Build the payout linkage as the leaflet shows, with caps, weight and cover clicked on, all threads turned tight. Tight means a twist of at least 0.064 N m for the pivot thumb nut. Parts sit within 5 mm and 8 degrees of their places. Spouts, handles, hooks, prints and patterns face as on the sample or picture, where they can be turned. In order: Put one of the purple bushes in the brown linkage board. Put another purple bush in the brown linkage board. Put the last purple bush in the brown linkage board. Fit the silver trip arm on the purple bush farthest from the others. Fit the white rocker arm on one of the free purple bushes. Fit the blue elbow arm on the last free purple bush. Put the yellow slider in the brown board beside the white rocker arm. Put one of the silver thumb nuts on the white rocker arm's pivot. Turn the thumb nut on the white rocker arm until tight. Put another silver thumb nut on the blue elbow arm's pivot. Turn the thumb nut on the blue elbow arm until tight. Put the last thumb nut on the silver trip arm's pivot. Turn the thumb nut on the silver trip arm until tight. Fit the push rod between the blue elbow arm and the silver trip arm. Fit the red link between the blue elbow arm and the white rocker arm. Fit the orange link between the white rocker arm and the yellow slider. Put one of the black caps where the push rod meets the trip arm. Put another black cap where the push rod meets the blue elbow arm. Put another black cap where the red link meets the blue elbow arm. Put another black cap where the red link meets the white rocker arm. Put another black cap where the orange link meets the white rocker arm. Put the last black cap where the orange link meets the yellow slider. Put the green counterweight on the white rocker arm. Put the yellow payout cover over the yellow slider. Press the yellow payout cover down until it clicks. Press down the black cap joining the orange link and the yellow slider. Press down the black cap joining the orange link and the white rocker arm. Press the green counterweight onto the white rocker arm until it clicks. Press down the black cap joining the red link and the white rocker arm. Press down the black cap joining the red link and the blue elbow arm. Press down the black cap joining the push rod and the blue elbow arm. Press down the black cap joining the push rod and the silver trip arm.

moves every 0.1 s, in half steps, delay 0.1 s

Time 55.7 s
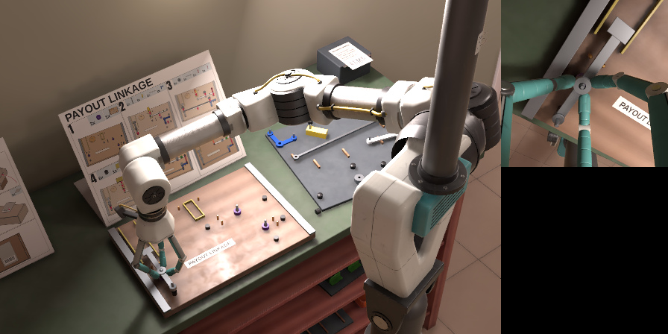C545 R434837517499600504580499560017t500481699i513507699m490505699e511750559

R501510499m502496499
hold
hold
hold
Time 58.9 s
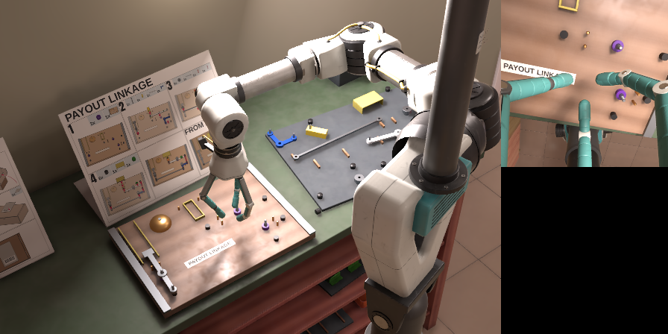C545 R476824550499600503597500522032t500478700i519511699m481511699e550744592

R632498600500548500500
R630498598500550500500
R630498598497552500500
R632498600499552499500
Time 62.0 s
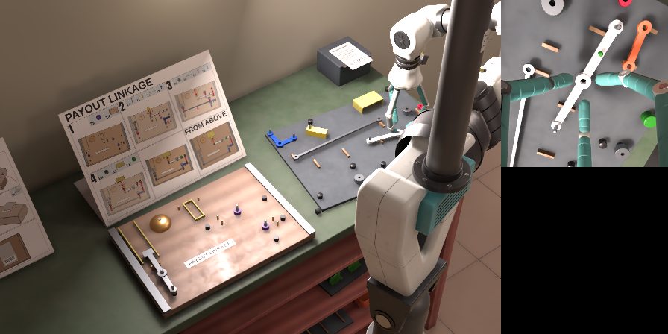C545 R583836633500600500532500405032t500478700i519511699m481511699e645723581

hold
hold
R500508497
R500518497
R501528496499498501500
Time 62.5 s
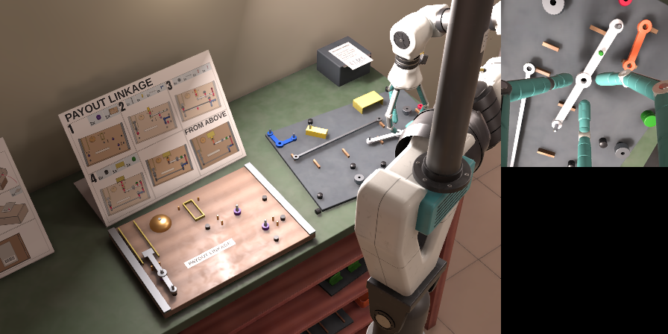C545 R583836633500600500532500405032t500478700i519511699m481511699e645723581

R498530496
R500526494
R498518496
R500510497
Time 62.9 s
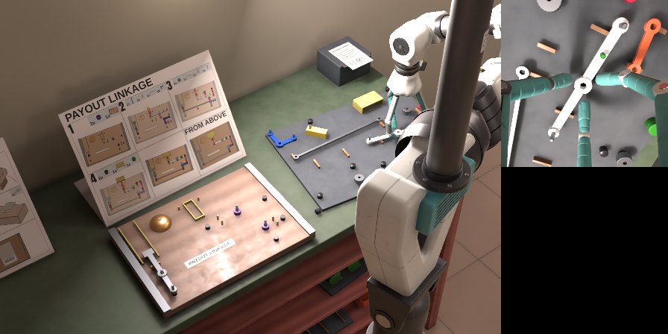C545 R583841632500600499533500406032t500478700i519511699m481511699e643725582

hold
hold
Rt500503500i498499500m502499500
Rt500505500i496498500m504498500
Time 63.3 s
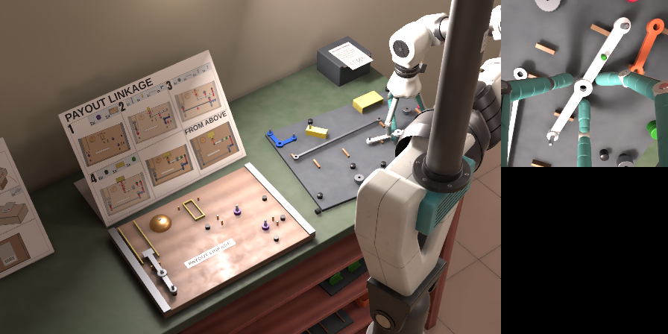C545 R583843632500600500533500406032t500478700i519511699m481511699e643725582

Rt500505500i496498500m504498500
Rt500505500i496498500m504498500
Rt500501500i496497500m504497500
Ri496497500m499499500
Ri495496500
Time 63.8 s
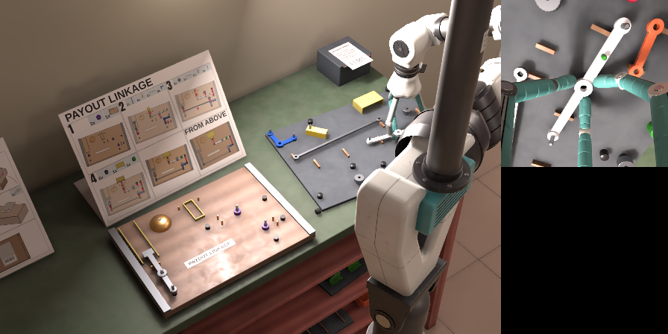C545 R583843632500600500533500406022t500482700i514509700m486509700e643725582

Ri495496500
Rt500501499i495496499
Rt500503499i497497499m501499500
Rt500508498i493495497m507496498
Rt500509498m508495497
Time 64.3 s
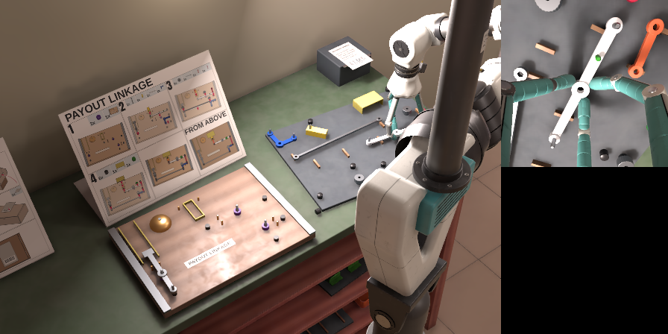C545 R583843633500600500533500406021t500481700i510507700m484509700e643725582

Rt500506498i496496498m505496498
hold
Rm504495498
Ri496495498
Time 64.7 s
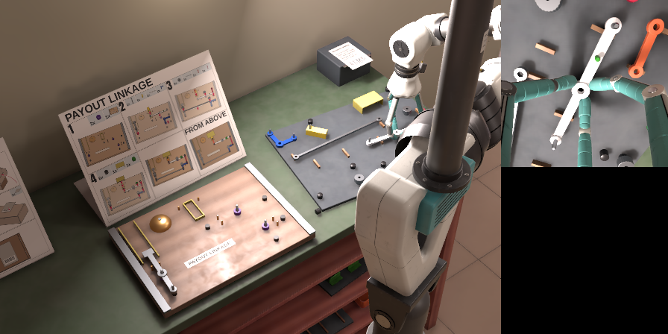C545 R583843633500600500533500406017t500483699i509507700m486509699e643725582

hold
Rt500507498m504495498
hold
R500484497m504494498
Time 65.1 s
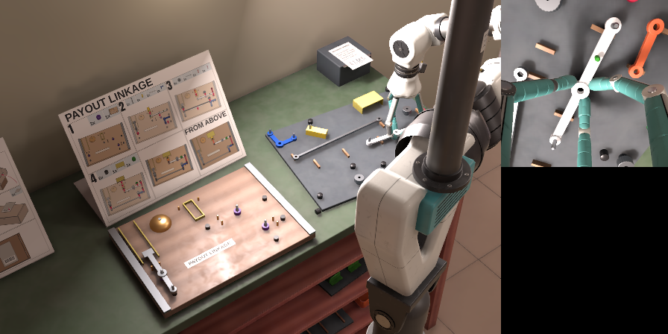C545 R583843633500600500533500406017t500482699i509506699m486508699e643725582

R500464497
R491438492i496495498m505494498
R477412481
R445406462500498500500
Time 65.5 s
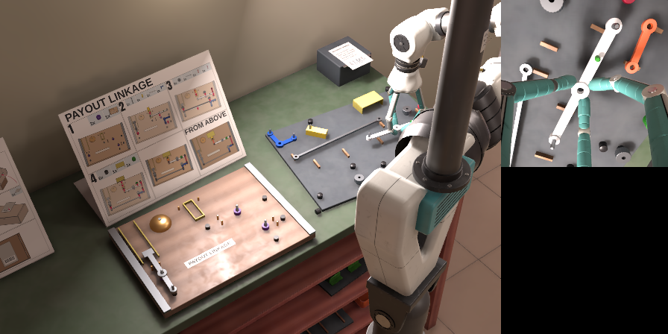C545 R583837632500600500533500406017t500482699i509506699m486508699e644724581

R409416439
R380440420500496500500m505494498
R362464408500496500500i496494498m505493498
R354482404500494500500t500508498e431534547
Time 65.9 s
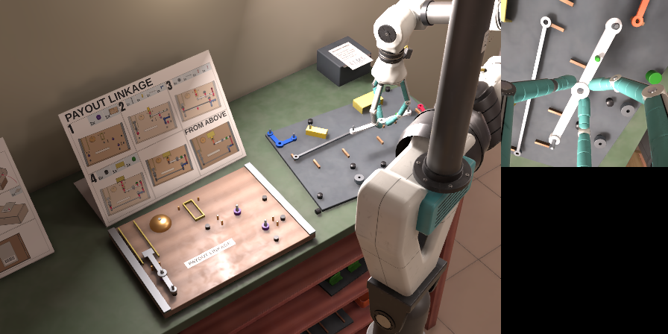C545 R571825625500600500534500406017t500482699i509506699m486508699e644723582

R353492402500494500500e415534552
R352494404500494500500e401538552
R353496402500494500500e388538551
R351496401500494500500
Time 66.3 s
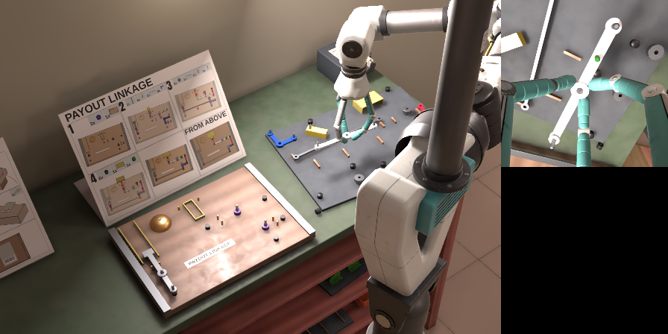C545 R547823609500600500537500407017t500482699i509506699m486507699e631729590

R353498399500494500500
R353498399499494501500
R354498401499494501500
R353496402499494501500
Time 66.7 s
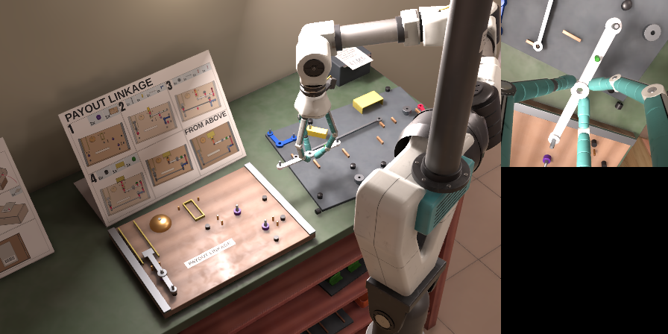C545 R519823592500600500541500409017t500482699i509506699m486507699e609735597

R353496402500494500500e343530509
R354500404500494500500e340526497
R360506406501494501500
R376516416
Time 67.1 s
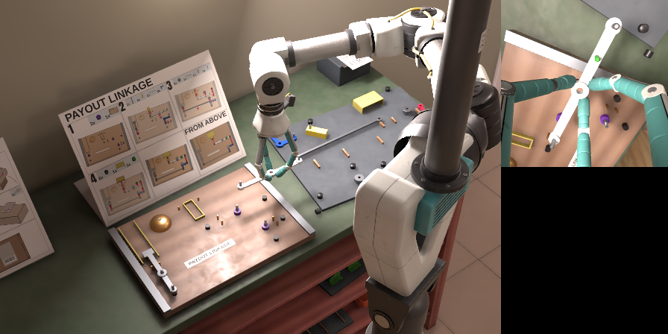C545 R495823576500600499544499410017t500482699i509506699m486507699e583741599

R398528428501496501500
R426538447501496501500
R454544467i497494498
R477536481499496501500
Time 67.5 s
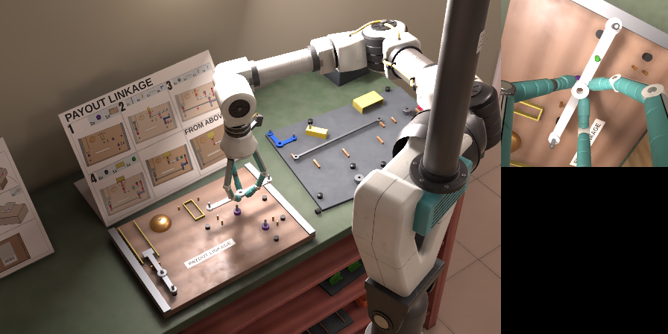C545 R478828565500600500546500411017t500482699i509506699m486507699e562746595

R491522492
hold
R500500497501500501500
hold
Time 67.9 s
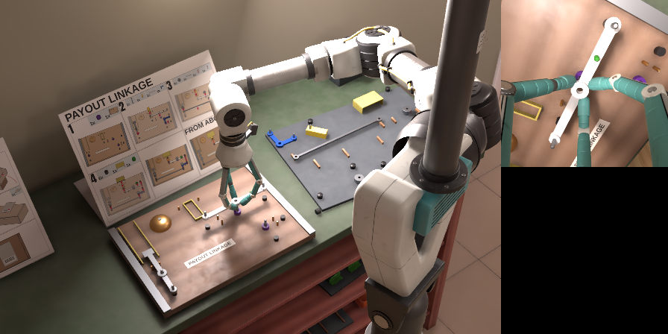C545 R476832564500600499547500412017t500482700i509506699m486507699e559748594

hold
hold
R503500497503500503500
R506504497504500504500
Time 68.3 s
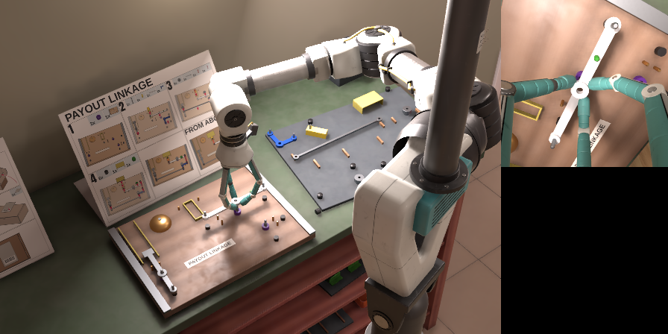C545 R476832564499600500547500412017t500482700i509506699m486507699e559748594

R506508497
R503512497
R500512497
R498514496
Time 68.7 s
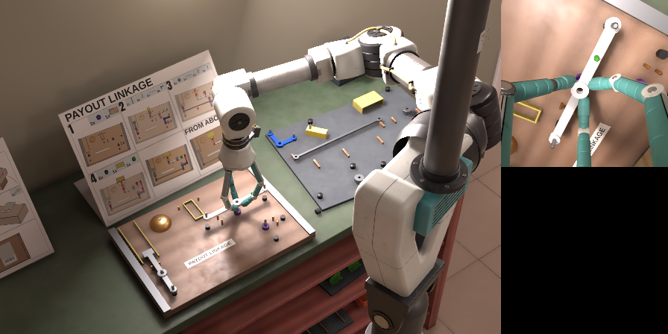C545 R477834564498600502547503412017t500482700i509506699m486507699e560749594

R500512497
R500512497
R501512499
R500514497
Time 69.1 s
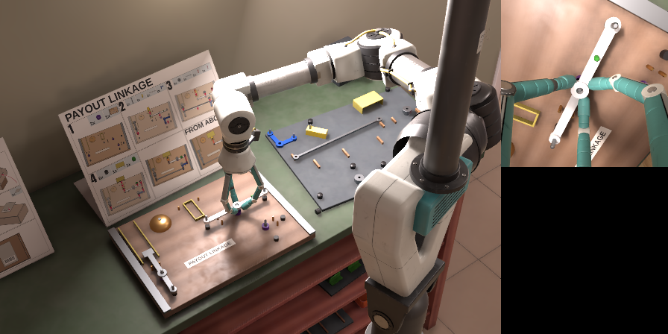C545 R477836564498600502547503412017t500482700i509506699m486507699e560750594

R500514497
R500510497
R500506497
hold
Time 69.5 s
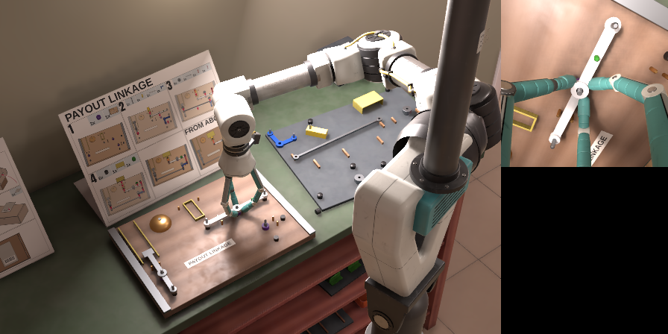C545 R477839564498600502547503412017t500482700i509506699m486507699e560751593

hold
hold
Rt500507498i498496499m505495498
Rt500503499i499498499m502498499
Rt500499500i501500500m499500500
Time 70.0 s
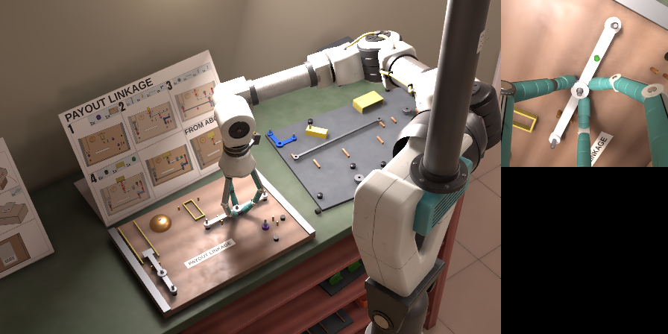C545 R477839564498600502547503412017t500482699i509506699m486508699e560751593

Rt500499500i501500500m499500500
Rt500498500i502501500m498501500
Rt500498500i502501500m497501500
Rt500497500i503501500m497501500
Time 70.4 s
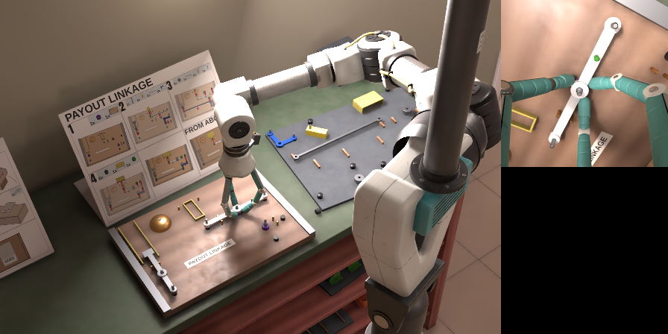C545 R477839564498600502547503412021t500480700i511506699m485508699e560751593

Rt500499500i505503500m499501500
R501494499t500501500i506503500
R501476499m500501500
R503454500500498500500
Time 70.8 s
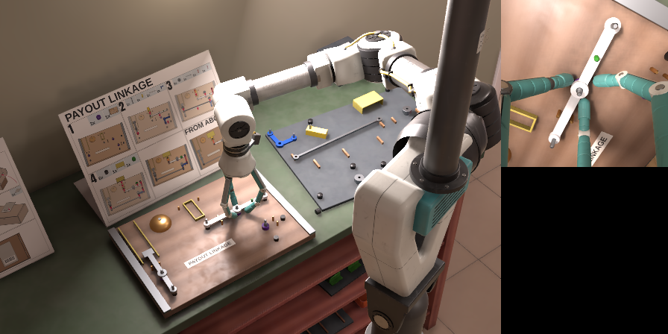C545 R477839564498600502547503412028t500478700i517510699m483510699e560751593

R508428518501486499500
R518414545501472499500t500499500i501501500m499501500
R535424585501456499500
R552446620501444499500
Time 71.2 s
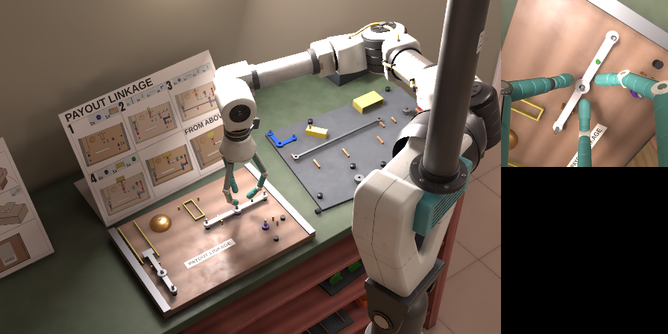C545 R478828568498600502555503416030t500478700i518511699m482511699e562747595

R564470645500434497500
R567486657500426497500
R567496659500420497500e577474512
R565500658500416497500
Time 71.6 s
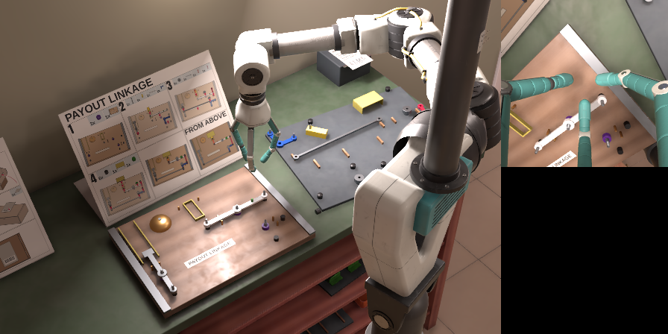C545 R488823592498600501582502442031t500478700i519511699m481511699e576740599

R562508652501414499500
R559518644501416499500
R550536619501420499500
R539548595501428499500
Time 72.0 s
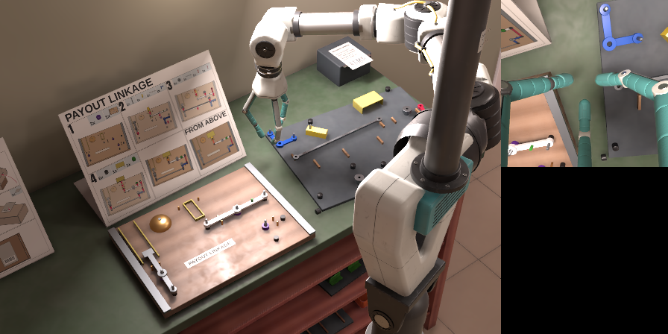C545 R497825614499600500598501480031t500478700i519511699m481511699e585738600

R526554560501438499500
R514550532500448500500
R506534511500466500500
hold
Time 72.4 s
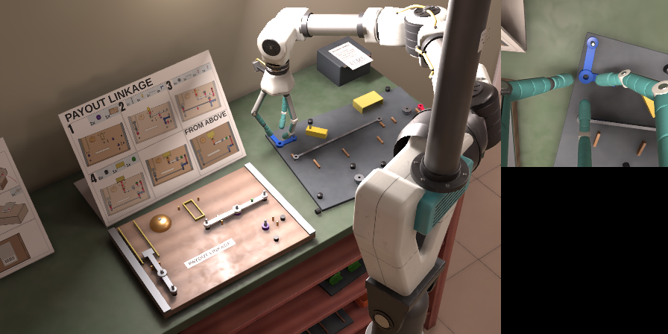C545 R503834628500600500598500521031t500478700i519511699m481511699e585740600

hold
hold
hold
R501506496
R501514496501498501500
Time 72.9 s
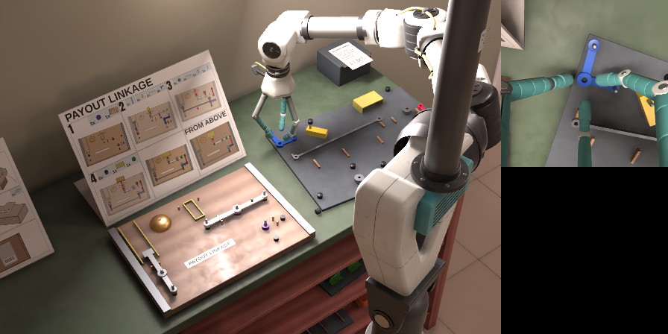C545 R503836628500600500597500525031t500478700i519511699m481511699e585741599

R501520496
R500522497
R500524497
R500528497501500499500
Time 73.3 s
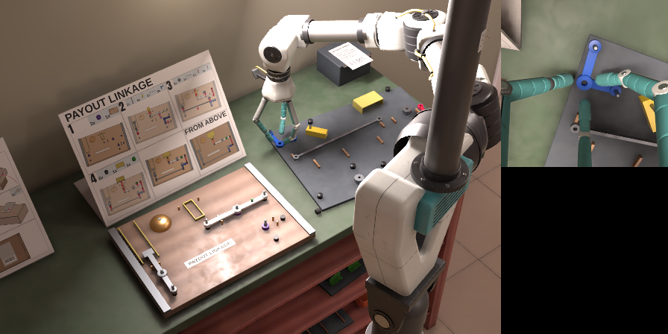C545 R503839628499600500597501526031t500478700i519511699m481511699e585743599

R500524497
R500518497
R500508497
hold
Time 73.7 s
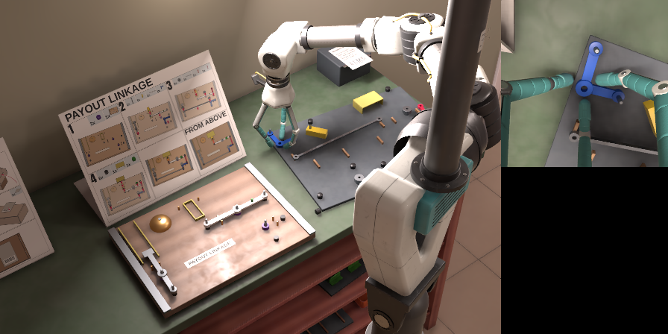C545 R503843628500600500597500526031t500478700i519511699m481511699e584745599

hold
Rt500503500i498499500m502499500
Rt500506500i496497500m504498500
hold
Rt500506500i496497500m504498500
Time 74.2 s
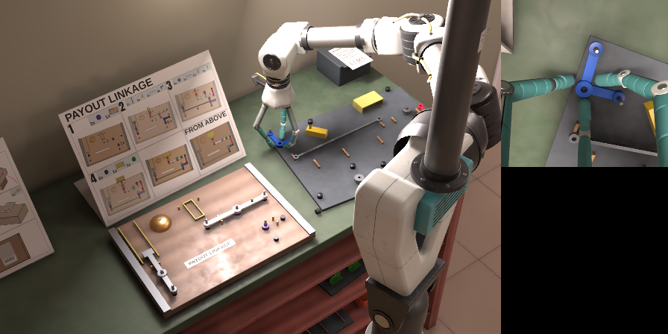C545 R503844628500600501597500526026t500481700i517510699m483510699e584745599

Rt500506500i496498500m503497500
Rt500502500i496498500m504497500
Rt500503499i497499499m502498499
Rt500507497i493496497m507495497
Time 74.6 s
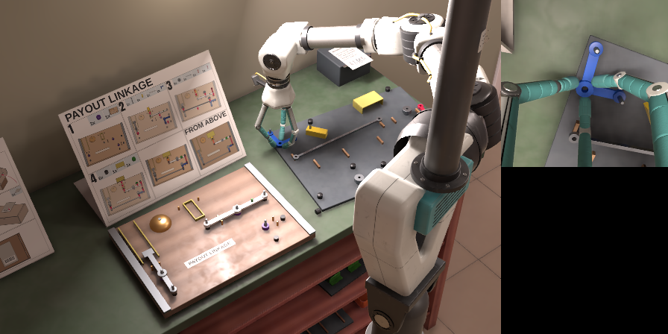C545 R503844628500600501597500526019t500486700i514508700m486509700e584745599

Rt500509497i492495497m509494497
Ri492495497m509494497
Rt500507498
R500498497
Rm508494497
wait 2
R500478497
R500458494500502500500
R498426484500512500500
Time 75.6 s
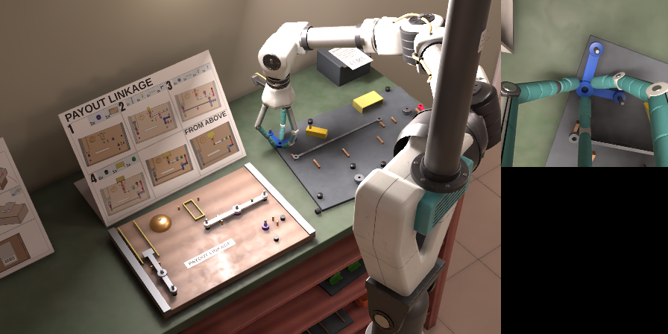C545 R503843628500600501597500526017t500487699i513508699m487509699e584745599

R496408466500526500500
R491406428500542500500
R486416390500554500500
R480442358500564500500e507478504
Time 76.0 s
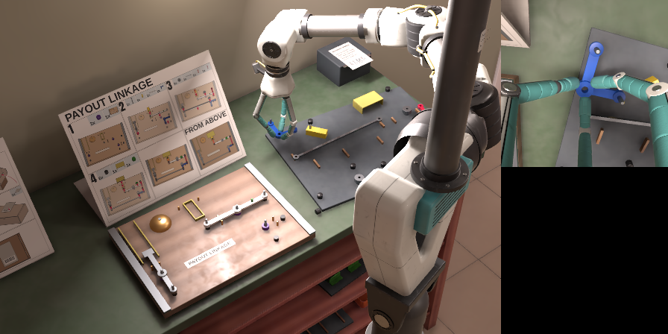C545 R502831624500600501599500514017t500487699i513508699m487509699e587740600

R479462342499572499500e496490502
R478482334499580499500
R478492331499584499500
R478496331499586499500
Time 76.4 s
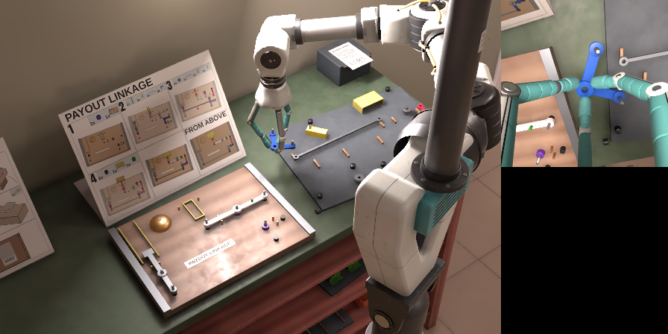C545 R499823600500600501597500476017t500487699i513508699m487509699e587737600

R477498332499586499500
R479502339499584499500
R480508349500582500500
R484518369500576500500
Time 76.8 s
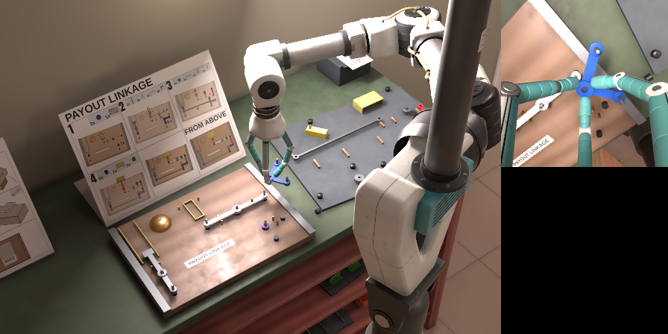C545 R495823573501600501575500434017t500487699i513508699m487509699e578741599

R487528394499570501500e453532486
R491536428497560500500
R495538456497548500500
R498528479499532499500
